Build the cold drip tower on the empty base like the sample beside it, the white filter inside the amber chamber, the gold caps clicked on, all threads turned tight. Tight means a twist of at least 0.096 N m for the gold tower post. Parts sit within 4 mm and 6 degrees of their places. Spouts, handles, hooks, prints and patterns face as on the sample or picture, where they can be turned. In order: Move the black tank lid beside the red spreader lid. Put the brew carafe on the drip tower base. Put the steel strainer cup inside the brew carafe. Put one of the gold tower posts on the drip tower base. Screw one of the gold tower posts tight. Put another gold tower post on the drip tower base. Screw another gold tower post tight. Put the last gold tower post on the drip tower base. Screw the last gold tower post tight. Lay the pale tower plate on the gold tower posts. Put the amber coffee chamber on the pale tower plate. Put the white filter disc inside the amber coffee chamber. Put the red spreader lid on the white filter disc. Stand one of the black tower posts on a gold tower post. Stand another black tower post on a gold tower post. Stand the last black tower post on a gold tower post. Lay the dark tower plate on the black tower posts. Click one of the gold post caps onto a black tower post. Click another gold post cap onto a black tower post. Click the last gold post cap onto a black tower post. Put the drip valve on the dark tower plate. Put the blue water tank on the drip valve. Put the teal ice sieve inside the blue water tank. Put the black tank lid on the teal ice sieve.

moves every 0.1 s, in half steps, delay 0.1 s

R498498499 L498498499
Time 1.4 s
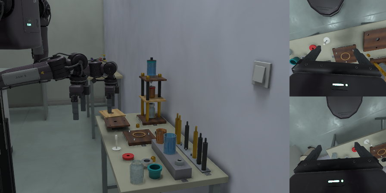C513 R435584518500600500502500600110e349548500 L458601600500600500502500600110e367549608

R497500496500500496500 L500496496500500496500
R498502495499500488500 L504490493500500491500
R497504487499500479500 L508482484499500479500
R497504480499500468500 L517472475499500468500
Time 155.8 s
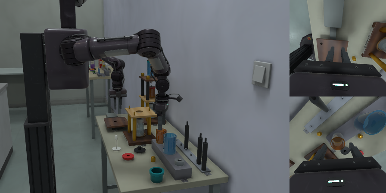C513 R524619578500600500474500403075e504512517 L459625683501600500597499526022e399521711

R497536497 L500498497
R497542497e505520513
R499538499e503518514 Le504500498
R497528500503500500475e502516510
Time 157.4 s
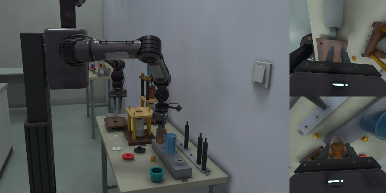C513 R524628578500600501474501403054e504516519 L459625683501600500597500526022e400521711

R497436500
R494416503
R489398512
R481390520e489442503
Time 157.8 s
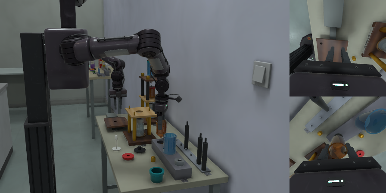C513 R523613579500600501474501403054e503507515 L459625683501600500597499526022e399521711

R470394535
R460406551
R448426566
R440446578e490458568
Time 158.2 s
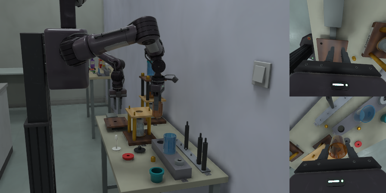C513 R514589590500600501474501403054e501497521 L459625683501600500597499526022e399521711

R434470587e488464582
R431490587e492488586
R438508579e495508581
R448518566
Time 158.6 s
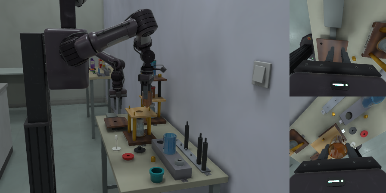C513 R502586608500600500474500403054e499492539 L459625683501600500597499526022e400521711

R463524545
R477522527
R488516510
R493510502
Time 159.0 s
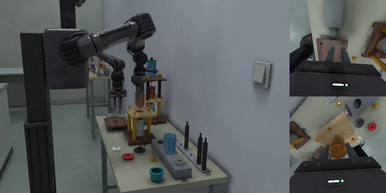C513 R495591617500600500474500403054e498496547 L459625683501600500597499526022e400521711

hold
hold
R500498497
hold
hold
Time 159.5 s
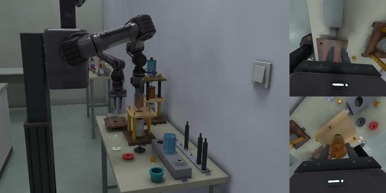C513 R495592617500600501474501403054e498496547 L459625683501600500597499526022e400521711

hold
R499500499
R499504499
R499512499
R500518497
R500524497
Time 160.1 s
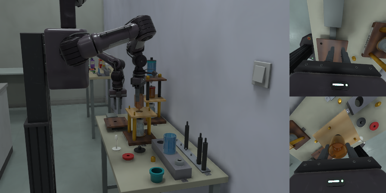C513 R495594617500600501474501403054e498498548 L459625683501600500597499526022e400521711

R500526497
R497524497
R497518497
R497510497
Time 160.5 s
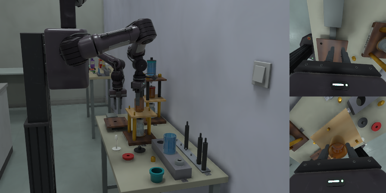C513 R495600617500600501474501403054e499501549 L459625683501600500597499526022e400521711

R497506497
hold
hold
R500500497500500500513
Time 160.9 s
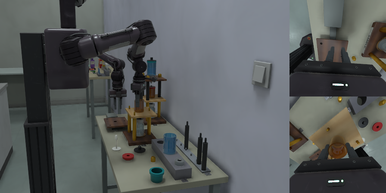C513 R495601617500600501474500403054e499501549 L459625683501600500597499526022e400521711

hold
hold
hold
hold
hold
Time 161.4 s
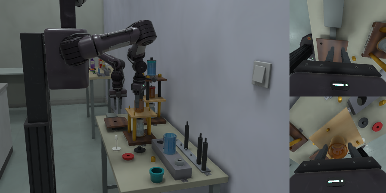C513 R495601617500600501474500403067e499501549 L459625683501600500597500526022e400521711

hold
R497492497
R497484497
R497468497500498500500
R497452497500494500470
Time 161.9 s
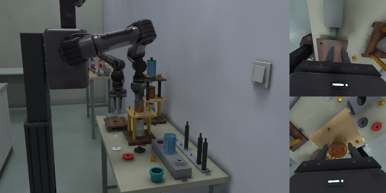C513 R495597617500600501475500403067e499500548 L459625683501600500597499526022e400521711

R493430490500486500500e490456485
R485420481500478500500e487448476
R475438468500468500500e489456468
R463468454500460500500
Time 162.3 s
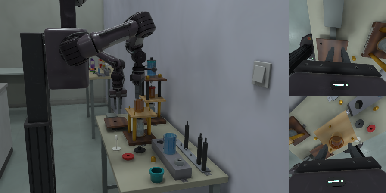C513 R492583614500600501491501400054e497490542 L459625683501600500597499526022e400521711

R453512442500456500500
R449550435500454500500
R449576432499452501500
R449586432499452501500
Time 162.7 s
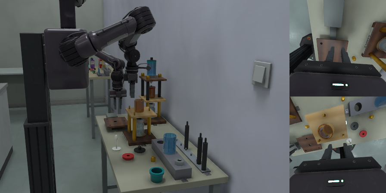C513 R483589602500600501522501402037e499491535 L459625683501600500597499526022e400521711

R449590435500454500500e514534494
R449588435500454500500
R452584440500456500500
R459578447500462500500
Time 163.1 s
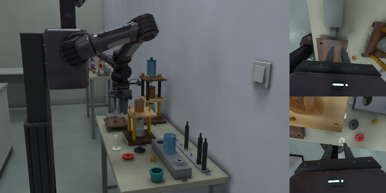C513 R472609588499600500555500416037e502500534 L459625683501600500597499526022e400521711

R471564458500472500500
R479548472500480500500
R488530483
R494516492501496499500
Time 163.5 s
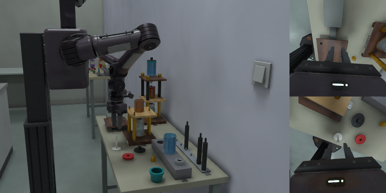C513 R466622581499600499570500429037e503507536 L459625683501600500597499526022e400521711

hold
hold
R500498497
hold
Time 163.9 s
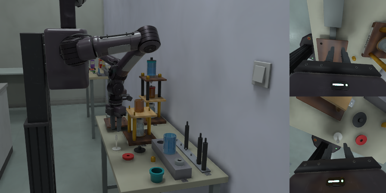C513 R466624580500600500571500429037e503508536 L459625683501600500597499526022e400521711

hold
hold
R499500499
R500500500
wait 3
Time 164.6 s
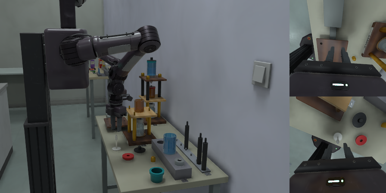C513 R466624581500600500571500429037e503508536 L459625683501600500597499526022e400521711

R497508497
R497516497
R500526497
R500532497e500518514
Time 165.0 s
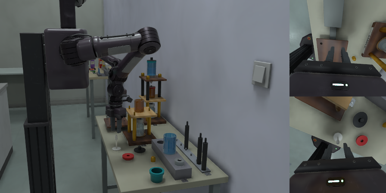C513 R466627581500600500571500429037e504511537 L459625683501600500597499526022e400521711

R497534497e500522514
R499530499500500500472
R499520499
R499510499e503518491
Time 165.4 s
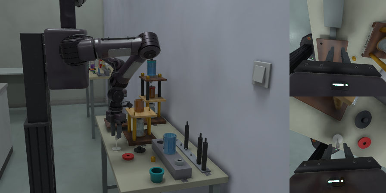C513 R466634581500600500571500429037e504515539 L459625683501600500597500526022e400521711

Re503514489
hold
hold
hold
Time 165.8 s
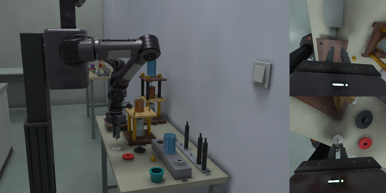C513 R466634581500600500571500429011e504517538 L459625683501600500597499526022e400521711

hold
hold
R500496497
R500490497
R499478499
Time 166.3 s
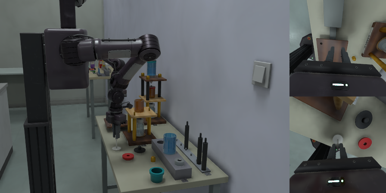C513 R466633580500600500571500429011e504516538 L459625683501600500597499526022e400521711

R499464499
R501444501
R503426506
R507408513
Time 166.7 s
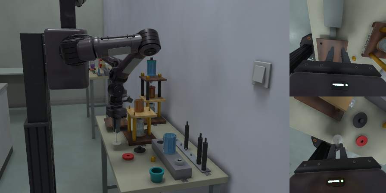C513 R467622581500600500571500429011e503508535 L459625683501600500597499526022e400521711

R513396515e484426476
R518392522e480424475
R523394528e478432477
R529398536e477442484
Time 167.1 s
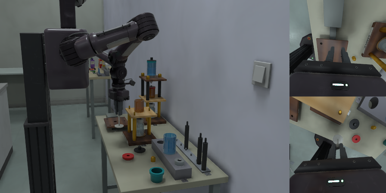C513 R471598586500600500571500429011e499492529 L459625683501600500597499526022e400521711

R535400544e476448494
R540408551e478456506
R545418560e479464522
R551436565e483474539
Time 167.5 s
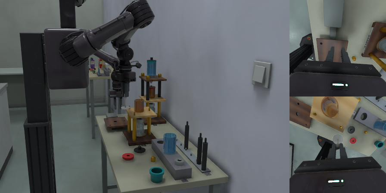C513 R480578598500600500571500429011e494482530 L459625683501600500597499526022e400521711

R556456569e484484551
R553476567500500500500
R547494558
R535506542
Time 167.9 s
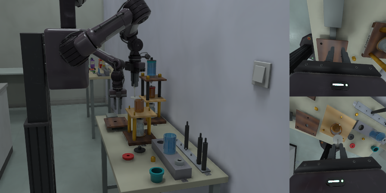C513 R491572613499600499571500429011e491480541 L459625683501600500597500526022e400521711

R522510526
R510508512
R503506503
hold
